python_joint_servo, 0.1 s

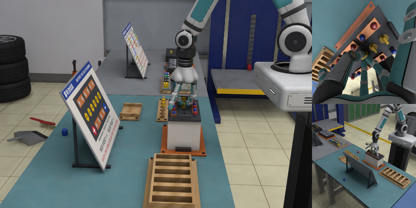R joints 22 22 131 0 27 171, 418 -145 159, 0 0 -100, -97 22 0, 9, tips 0 -8 147, 113 -37 129, 5 11 146, -10 14 148, -113 -37 129. Torso joints 774. Base. Camera 587 1311 684, -4 -94 -34, -100 4 1
arm.servo_j([0.385, 0.381, 2.292, -0.007, 0.466, 2.989])
arm.gripper.move(0.009)
arm.move_thumb(0.000, -0.008, 0.147)
arm.move_index(0.113, -0.037, 0.129)
arm.move_middle(0.005, 0.011, 0.146)
arm.move_ring(-0.010, 0.014, 0.148)
arm.move_little(-0.113, -0.037, 0.129)
torso.move(0.774)
base.move(0.000, 0.000, 0.000)

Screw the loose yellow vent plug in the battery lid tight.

arm.servo_j([0.386, 0.376, 2.294, -0.008, 0.470, 2.983])
arm.gripper.move(0.011)
arm.move_thumb(0.000, -0.009, 0.146)
arm.move_index(0.113, -0.036, 0.129)
arm.move_middle(0.006, 0.011, 0.146)
arm.move_ring(-0.011, 0.016, 0.148)
arm.move_little(-0.113, -0.036, 0.129)
